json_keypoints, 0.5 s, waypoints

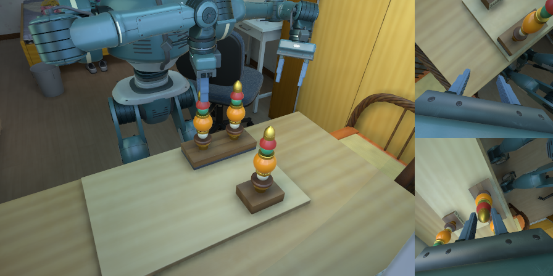R 337 33 1016, 1 0 -100, -97 24 0, 32. L 306 357 969, 27 -32 -91, -77 -64 0, 60. Base. Camera 958 -255 1404, -71 34 -62, 44 90 0
{"right": {"points": [336.3, 32.5, 1136.5, 362.1, 26.2, 1016.6, 311.7, 38.9, 1016.3]}, "left": {"points": [273.2, 395.9, 1077.6, 274.8, 331.3, 968.9, 336.3, 382.6, 968.8]}, "base": [0.0, 0.0, 0.000]}

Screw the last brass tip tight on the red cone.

{"right": {"points": [336.5, 32.5, 1136.3, 362.7, 29.0, 1016.4, 311.3, 36.7, 1016.2]}, "left": {"points": [273.2, 396.1, 1077.6, 274.8, 331.5, 968.8, 336.3, 382.9, 968.7]}}
